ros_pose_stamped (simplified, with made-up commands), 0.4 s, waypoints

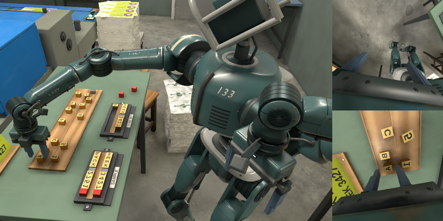R 615 -299 932, -1 0 -100, -84 54 0, 44. L 223 273 1192, 0 0 -100, 0 -100 0, 110. Base. Camera 548 459 1639, -41 -67 -62, -87 50 4
right_pose: {position: {x: 0.6147, y: -0.2989, z: 0.9315}, orientation: {x: 0.482, y: -0.876, z: 0.001, w: 0.004}}
right_gripper: {position: 0.0436}
left_pose: {position: {x: 0.2230, y: 0.2733, z: 1.1925}, orientation: {x: 1.000, y: 0.001, z: 0.001, w: 0.000}}
left_gripper: {position: 0.1100}
base: {forward: 0.0000, left: 0.0000, turn_left: 0.000}

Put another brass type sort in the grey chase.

right_pose: {position: {x: 0.6129, y: -0.2974, z: 0.9179}, orientation: {x: 0.482, y: -0.876, z: 0.001, w: 0.004}}
right_gripper: {position: 0.0361}
left_pose: {position: {x: 0.2231, y: 0.2731, z: 1.1925}, orientation: {x: 1.000, y: 0.001, z: 0.001, w: 0.000}}
base: {forward: -0.0001, left: -0.0002, turn_left: 0.000}
